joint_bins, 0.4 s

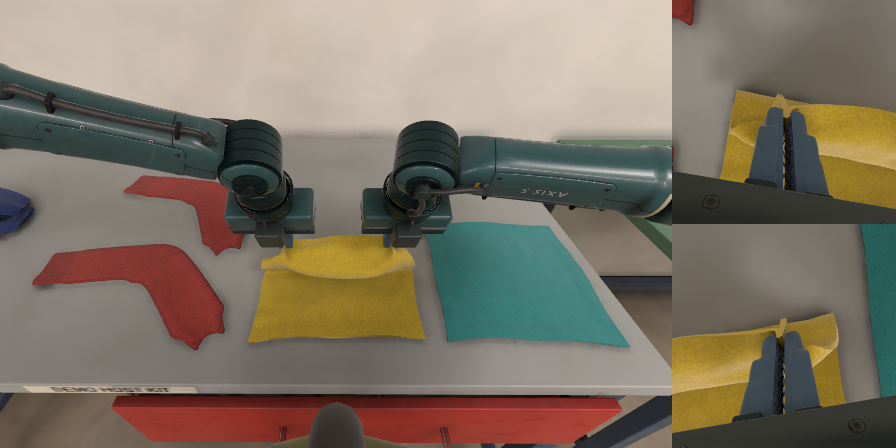R joints 89 33 -90 111 -114 85 -101, 484 -89 278, 40 1 -92, 1 -100 0, 4. L joints 112 27 -117 110 80 -64 86, 483 83 278, 39 -1 -92, -1 -100 1, 4. Torso joints 325. Base. Head 0 41. Camera 113 0 636, 75 0 -66, 0 -100 0

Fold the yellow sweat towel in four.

123 136 120 175 98 137 168 0 130 132 123 175 85 117 183 0 128 128 128 128 128 128
